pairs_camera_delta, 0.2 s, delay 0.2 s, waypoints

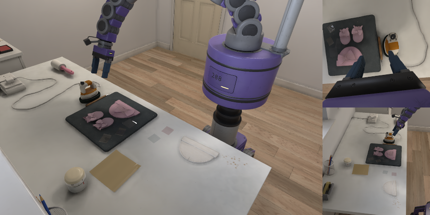R -298 -166 1005, -26 93 26, -79 -36 49, 68. Base. Camera 625, 1 -80 -60

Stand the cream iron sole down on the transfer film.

position x=-47 y=-17 z=+38 rotation rx=-0.2 ry=-0.2 rz=+0.4 | base forward=+0 left=-1 turn_left=+0.0
